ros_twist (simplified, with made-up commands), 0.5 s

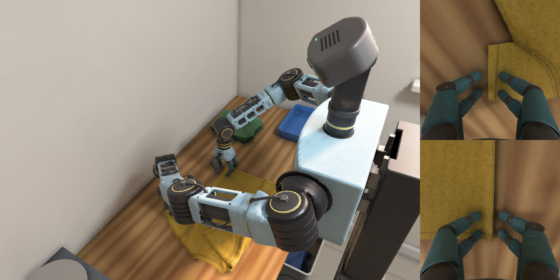R 472 -215 16, 0 0 -100, 100 0 0, 27, tips 18 -22 131, 19 22 131, -19 22 131, -19 -22 131. L 548 51 16, 0 0 -100, -83 56 0, 28, tips 18 22 131, 19 -22 131, -19 -22 131, -19 22 131. Base. Camera -12 647 987, 42 -65 -63, -86 -51 -4

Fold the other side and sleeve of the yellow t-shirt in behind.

right_twist: {linear: {x: -0.008, y: -0.001, z: -0.001}, angular: {x: 0.00, y: 0.00, z: 0.00}}
right_gripper: {position: 0.000}
right_thumb: {thumb_x: 0.000, thumb_y: 0.070, thumb_z: -0.032}
right_index: {index_x: 0.000, index_y: -0.091, index_z: -0.053}
right_middle: {middle_x: 0.000, middle_y: -0.089, middle_z: -0.054}
right_ring: {ring_x: 0.000, ring_y: 0.093, ring_z: -0.057}
left_twist: {linear: {x: -0.007, y: 0.005, z: -0.002}, angular: {x: 0.00, y: 0.00, z: 0.00}}
left_gripper: {position: 0.000}
left_thumb: {thumb_x: 0.000, thumb_y: -0.067, thumb_z: -0.033}
left_index: {index_x: 0.000, index_y: 0.092, index_z: -0.056}
left_middle: {middle_x: 0.000, middle_y: 0.093, middle_z: -0.055}
left_ring: {ring_x: 0.000, ring_y: -0.090, ring_z: -0.055}
cmd_vel: {linear: {x: 0.000, y: 0.000}, angular: {z: 0.000}}
